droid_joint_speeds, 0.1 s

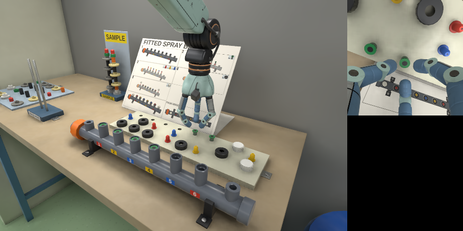R joints 1 50 65 0 58 -87, 623 -13 60, -1 0 -100, 8 100 0, 27, tips 0 -22 147, 19 11 147, -18 11 147. Torso joints 287. Base. Camera 118 -289 353, 73 52 -43, 58 -81 1

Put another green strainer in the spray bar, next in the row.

[0.00, 0.07, 0.07, 0.00, -0.14, 0.00, 0.81, 0.000, 0.000, 0.000, 0.000, 0.000, 0.000, 0.000, 0.000, 0.000, 0.000, 0.000, 0.000, 0.00]
